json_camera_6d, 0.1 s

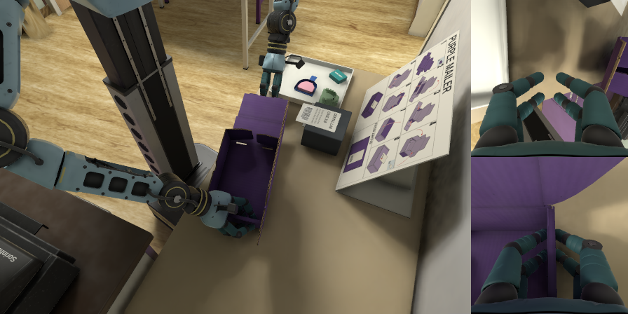R 28 158 738, 74 39 55, -24 91 -32, 2, tips 19 -7 130, 19 12 130, -19 12 131, -19 -7 129. L 108 -194 959, -12 93 35, -24 31 -92, 17, tips 18 17 130, 19 -16 129, -19 -16 129, -19 15 129. Base. Camera 1535, -5 -56 -83
{"right": {"position": [0.028, 0.158, 0.738], "rotation": [0.630, -0.104, -0.770, -0.245, 0.914, -0.324], "gripper": 0.002, "thumb": [0.019, -0.007, 0.130], "index": [0.019, 0.012, 0.130], "middle": [-0.019, 0.012, 0.131], "ring": [-0.019, -0.007, 0.129]}, "left": {"position": [0.108, -0.194, 0.959], "rotation": [0.962, 0.200, -0.187, -0.244, 0.315, -0.917], "gripper": 0.017, "thumb": [0.018, 0.017, 0.130], "index": [0.019, -0.016, 0.129], "middle": [-0.019, -0.016, 0.129], "ring": [-0.019, 0.015, 0.129]}, "base": [0.000, 0.000, 0.000]}

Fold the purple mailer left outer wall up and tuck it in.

{"right": {"position": [0.028, 0.164, 0.739], "rotation": [0.608, -0.053, -0.792, -0.241, 0.938, -0.247], "gripper": 0.000, "thumb": [0.019, 0.016, 0.116], "index": [0.019, -0.024, 0.104], "middle": [-0.019, -0.028, 0.100], "ring": [-0.019, 0.029, 0.100]}, "left": {"position": [0.103, -0.179, 0.948], "rotation": [0.962, 0.199, -0.187, -0.235, 0.251, -0.939], "gripper": 0.009, "thumb": [0.018, 0.016, 0.129], "index": [0.019, -0.013, 0.128], "middle": [-0.019, -0.013, 0.128], "ring": [-0.019, 0.013, 0.129]}, "base": [0.000, 0.000, 0.000]}
